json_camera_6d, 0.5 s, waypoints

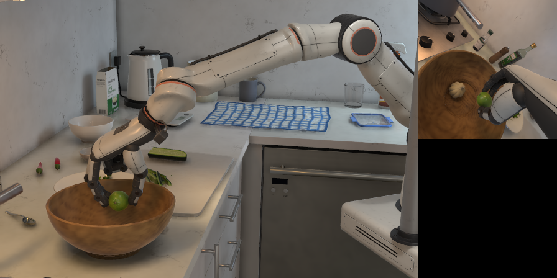R -203 130 1518, 0 89 45, -99 -5 9, 38, tips 22 36 177, 34 95 178, 9 95 178, -14 58 84, -30 57 77. Camera 663, 1 -96 -29
{"arm": {"position": [-0.203, 0.130, 1.518], "rotation": [-0.103, 0.451, -0.886, -0.995, -0.045, 0.093], "gripper": 0.038, "thumb": [0.022, 0.036, 0.177], "index": [0.034, 0.095, 0.178], "middle": [0.009, 0.095, 0.178], "ring": [-0.014, 0.058, 0.084], "little": [-0.030, 0.057, 0.077]}}

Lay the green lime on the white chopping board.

{"arm": {"position": [-0.195, 0.070, 1.515], "rotation": [-0.103, 0.452, -0.886, -0.995, -0.041, 0.095], "gripper": 0.023, "thumb": [0.023, 0.043, 0.176], "index": [0.034, 0.092, 0.177], "middle": [0.009, 0.092, 0.177], "ring": [-0.015, 0.060, 0.082], "little": [-0.030, 0.059, 0.074]}}
